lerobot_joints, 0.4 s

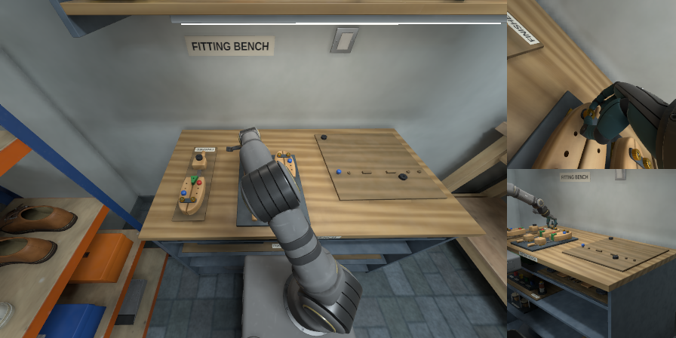R joints -52 38 -40 90 14 26 19, 582 178 59, 1 0 -100, 100 -7 1, 6, tips 13 26 91, 15 50 92, 6 38 53. Torso joints 474. Base. Head 0 49. Camera 17 160 623, 65 0 -76, 0 -100 0
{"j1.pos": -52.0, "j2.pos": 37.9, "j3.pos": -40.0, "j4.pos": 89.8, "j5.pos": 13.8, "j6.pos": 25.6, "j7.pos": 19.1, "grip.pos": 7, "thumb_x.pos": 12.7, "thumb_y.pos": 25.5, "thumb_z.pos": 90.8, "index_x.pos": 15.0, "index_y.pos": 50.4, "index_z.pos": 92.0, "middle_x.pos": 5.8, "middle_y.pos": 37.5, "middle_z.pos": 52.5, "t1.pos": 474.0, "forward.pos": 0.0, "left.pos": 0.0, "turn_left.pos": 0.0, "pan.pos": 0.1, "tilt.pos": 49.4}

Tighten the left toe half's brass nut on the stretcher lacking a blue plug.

{"j1.pos": -51.3, "j2.pos": 37.7, "j3.pos": -39.2, "j4.pos": 89.7, "j5.pos": 13.9, "j6.pos": 25.7, "j7.pos": 18.1, "grip.pos": 9, "thumb_x.pos": 12.9, "thumb_y.pos": 23.9, "thumb_z.pos": 90.9, "index_x.pos": 15.2, "index_y.pos": 52.0, "index_z.pos": 92.1, "middle_x.pos": 5.8, "middle_y.pos": 37.6, "middle_z.pos": 52.5, "t1.pos": 473.9, "forward.pos": 0.0, "left.pos": 0.2, "turn_left.pos": 0.0, "pan.pos": 0.0, "tilt.pos": 49.4}
